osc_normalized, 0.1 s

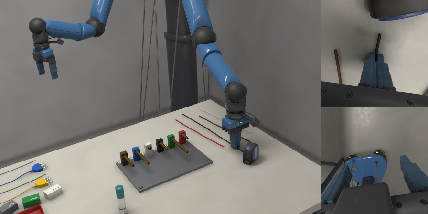R 576 -208 1046, 0 0 -100, 0 -100 0, 94. L 344 653 862, 0 0 -100, 96 -27 0, 4. Base. Camera 1484 1404 1731, -63 -63 -45, -68 73 -8

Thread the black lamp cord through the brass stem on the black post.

[0.000, 0.000, 0.000, 0.000, 0.000, 0.000, -1.00, 0.002, 0.001, 0.011, 0.000, 0.000, 0.000, 0.99, 0.000, 0.000, 0.000]
